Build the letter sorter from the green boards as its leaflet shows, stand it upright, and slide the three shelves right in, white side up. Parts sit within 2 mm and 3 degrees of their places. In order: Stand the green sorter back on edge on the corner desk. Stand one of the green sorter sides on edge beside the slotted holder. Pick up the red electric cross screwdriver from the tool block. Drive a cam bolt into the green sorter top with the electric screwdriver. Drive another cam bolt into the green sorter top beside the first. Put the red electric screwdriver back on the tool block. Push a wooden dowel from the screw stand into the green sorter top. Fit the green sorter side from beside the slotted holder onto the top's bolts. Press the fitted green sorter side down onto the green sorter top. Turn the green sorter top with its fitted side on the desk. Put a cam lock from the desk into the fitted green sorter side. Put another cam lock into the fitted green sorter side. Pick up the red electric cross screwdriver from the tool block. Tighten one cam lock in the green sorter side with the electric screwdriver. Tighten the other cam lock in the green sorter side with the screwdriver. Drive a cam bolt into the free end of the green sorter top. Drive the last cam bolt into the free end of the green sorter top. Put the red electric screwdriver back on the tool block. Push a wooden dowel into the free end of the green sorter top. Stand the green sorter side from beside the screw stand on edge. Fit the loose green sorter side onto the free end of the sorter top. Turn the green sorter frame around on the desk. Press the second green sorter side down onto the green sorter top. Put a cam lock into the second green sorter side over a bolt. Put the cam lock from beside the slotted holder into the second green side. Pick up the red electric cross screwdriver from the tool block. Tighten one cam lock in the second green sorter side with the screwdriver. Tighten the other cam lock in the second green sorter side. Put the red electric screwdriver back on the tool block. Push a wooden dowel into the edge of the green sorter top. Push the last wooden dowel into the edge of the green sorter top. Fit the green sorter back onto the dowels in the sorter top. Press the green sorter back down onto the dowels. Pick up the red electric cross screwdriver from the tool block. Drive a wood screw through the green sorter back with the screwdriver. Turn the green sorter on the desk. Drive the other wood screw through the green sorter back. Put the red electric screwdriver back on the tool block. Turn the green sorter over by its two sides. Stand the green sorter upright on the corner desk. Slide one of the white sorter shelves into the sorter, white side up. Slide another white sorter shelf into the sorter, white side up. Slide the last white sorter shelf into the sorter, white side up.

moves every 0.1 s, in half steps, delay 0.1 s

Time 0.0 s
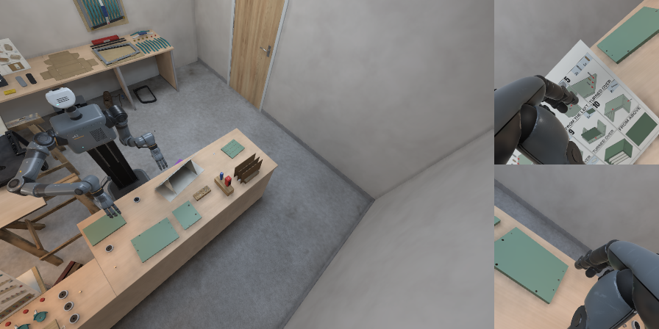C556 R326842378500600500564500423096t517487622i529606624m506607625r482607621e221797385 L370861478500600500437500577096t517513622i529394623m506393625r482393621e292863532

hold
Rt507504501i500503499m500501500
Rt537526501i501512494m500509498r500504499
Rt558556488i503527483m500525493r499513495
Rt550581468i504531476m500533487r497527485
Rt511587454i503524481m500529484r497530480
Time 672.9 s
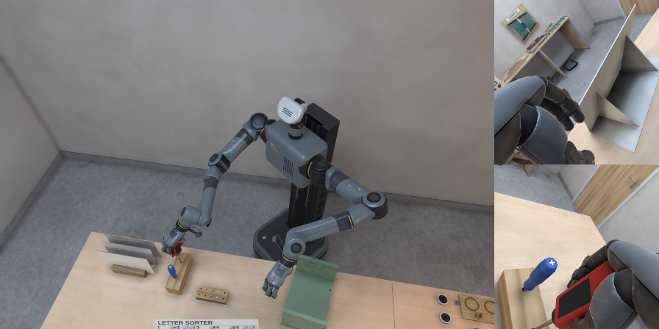C550 R404885446495600498415494448034t503520621i525567624m506575625r486568622e454850547 L515859391494599492560510580036t517480623i526427624m506427625r485427621e617801449

R501514501
R501508501
hold
hold
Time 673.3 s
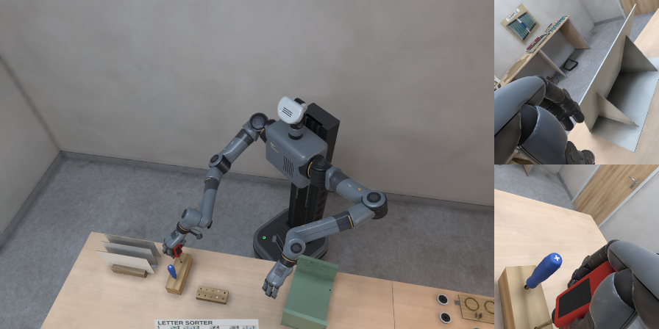C550 R404888446494600498415494448034t503520621i525567624m506575625r486568622e455851547 L515859391494599492560510580036t517480623i526427624m506427625r485427621e617801449

hold
R501510501
R501526501
R501542501
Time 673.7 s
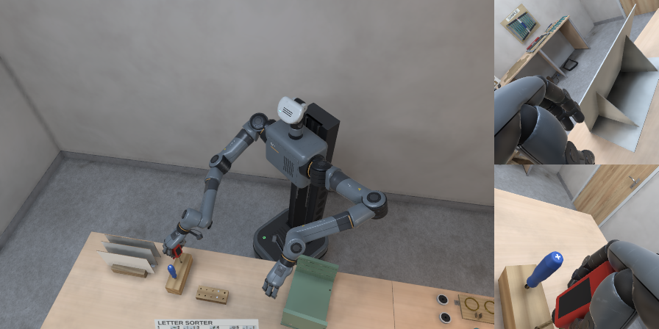C550 R404891446494600498415494448034t503520621i525567624m506575625r486568622e455852547 L515859391493599492560510580036t517480623i526427624m506427625r485427621e617801449

R501544501
R501538501
R503528500500500500500
R503518500
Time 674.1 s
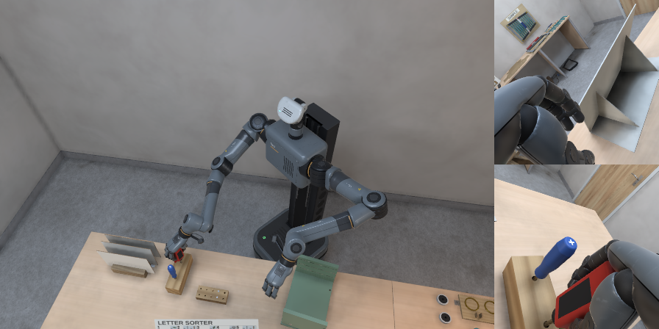C550 R404900446495600498415495448034t503520621i525567624m506575625r486568622e457855547 L514859391494599492560510580036t517480623i526427624m506427625r485427621e617801449

R501512501
R501506501
Rt514545482
hold
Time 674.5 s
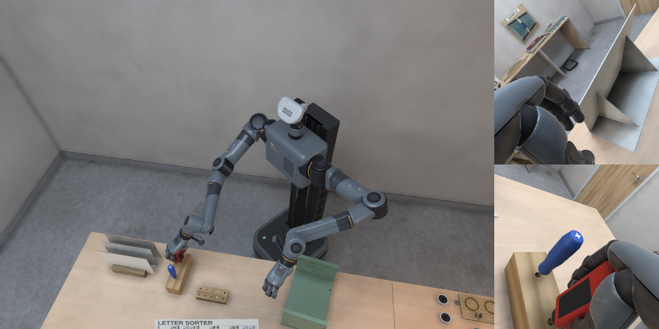C550 R404902446494600498415494448034t503520621i525567624m506575625r486568622e458856547 L514859391494599492560510580036t517480623i526427624m506427625r485427621e617801449

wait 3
Lt500503501i500495501m500498500r500501500
Lt500513502i501485503m500490502r501513494
Lt500524501i502474501m500478502r502529476
Lt501528498i502475498m500471500r502531456
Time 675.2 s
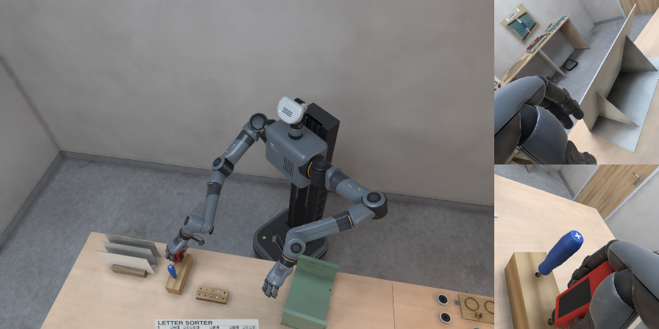C550 R404902446494600498415494448034t504520621i525567624m506575625r486568622e458856546 L514859391494599492560510580053t516488625i527416627m506421626r486436617e617801449

Lt501520496i502483496m500477498r501517459
Lm500487498r500505475
Lr500499489
Lr500499494
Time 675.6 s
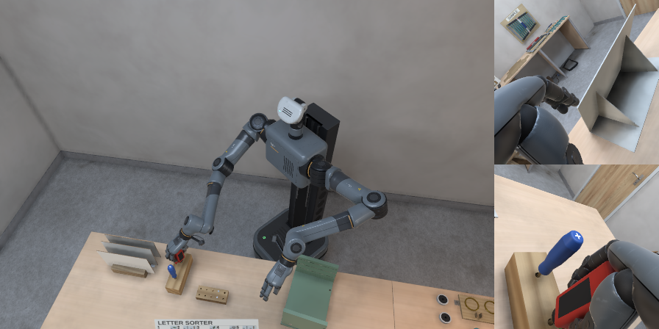C550 R404902446494600498415494448034t504520621i525567624m506575625r486568622e458856546 L514859391494599492560510580096t517512622i529397624m506393625r487460571e617801449

hold
Lr500500498
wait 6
R500500500t509529493i499484495m500488497r500498499 L497504503t500488502i500503500m500504500
Rt501505500i500497500m500498500r500499500 L490508505500498500500t500483502i499509500m500510500
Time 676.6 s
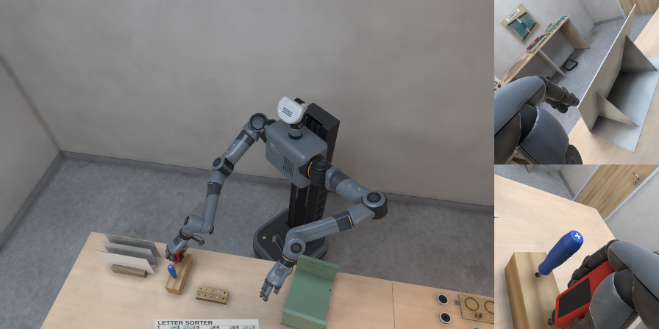C550 R404902446494600498415494448034t504520621i525567624m506575625r486568622e458856546 L514859391493599492560510580096t517512622i529397624m506393625r487460567e616801448

Rt500499500i500501500m500501500r500501500 L483512507500496500500t500482502i499510500m500512500
Rt500499500i500501500m500501500r500502500 L479518508501496499500t500486500i499508499m500512500
Rt500499499i500502499m500502499r500503500 L475522510501496499500t500487500i499508499m500512500
R501496501t500499500i500502500m500502500r500503500 L470526513500494500500t500486500i499511500m500512500
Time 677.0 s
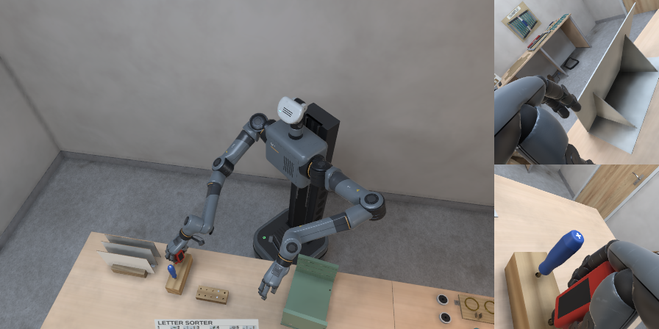C550 R404902446494600498415494448039t503517622i526569625m506577626r485569622e458856546 L511861392494600492558510581070t517493624i528408625m506406625r487460567e613801446

Rt504494500i501508499m500507499r499511499 L464528513501494501500t500485500i499512500m500512500
Rt509490501i501513500m500512499r499513499 L460532515503494500500i499512500m500512500
Rt510488501i501516500m500513499r499516499 L457534515501492499500t500491500i499512500m500512500
R499498501t508493502m500507500 L457534515501492499500t500493500i499512500m500512500
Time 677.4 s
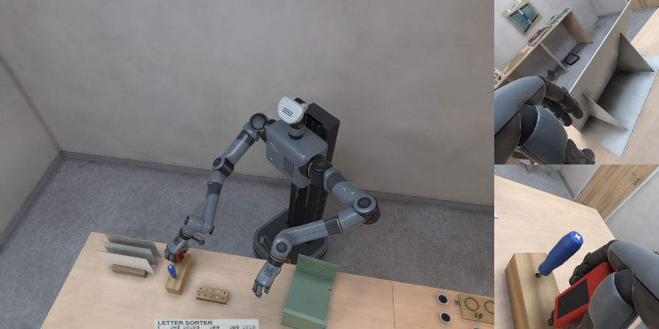C550 R405902446494600498415494448052t508512622i526577624m506584625r485579621e458855546 L504868395495600493554508584039t517477624i526422625m506421625r487460567e606801442

R499482501t505497501m500501500r500505500 L457534515500492500500t500498500i499508500m500511500
R500460500t503500501m500497500e487484502 L457534515500492500500t500498500i499506500m500506500
R500438500e483476504 L458534517503492500500t500498499i500503499m500502499
R500424500e483472501 L457534515503492500500t501486496i499508498m500506497r500500498
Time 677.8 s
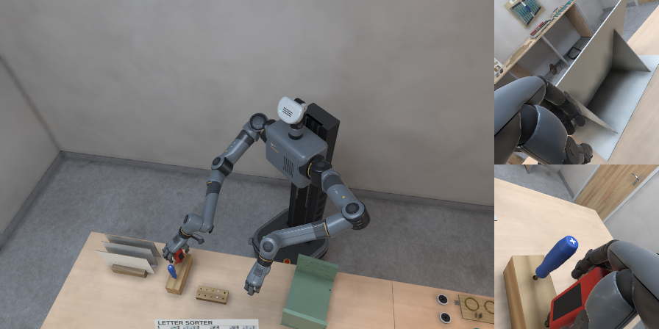C550 R404898446495600498415494448068t516505623i527588625m506590624r484589621e456854547 L494876398496600494549507587021t517472624i525434625m506434625r487460567e594802437

R499416504 L457534515500492500500t500497499i500502499m500502499r500500499
R499416510 L456534517500492500500t500492498i500505499m500505499r500500498
R491432537500502500500 L457534515501492499500t499507502i500497501m500498502r500500501e443510492
R486446567 L457534515503494500500e443510495
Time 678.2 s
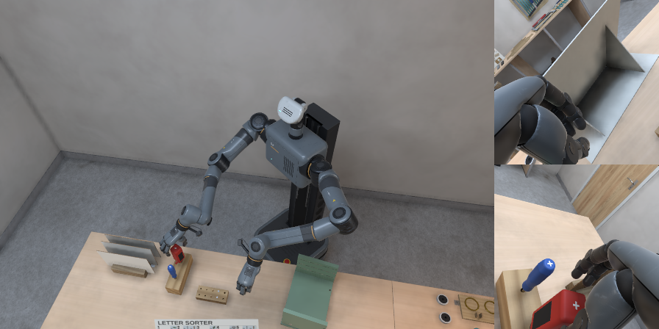C550 R404878448494600498415494448067t517505624i527588625m506588624r484589621e451849550 L483884402497600495542506590008t517463622i525440623m506439623r487460565e579805433

R480466595500504500500 L456532517501494501500e445514496
R478478609499504501500 L456532520500492500500m500499500r500500501
R479484615499504501500 L457534518501492499500
R479484615500504500500 L458534514501492499500
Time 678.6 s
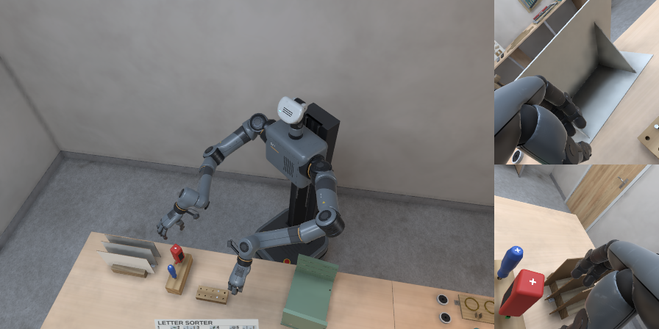C550 R401871466493600497414492450067t517505624i527588625m506588624r484589621e445853565 L475891405498600496538504592018t517470623i525436624m506436625r487460566e569807433

R480484613500504500500e486512597 L458534514500492500500
R480484613501504501500e490506598 L460536515501492501500
R479484615501506501500 L458534517503492500500
R479484615500506500500 L457532515501492499500
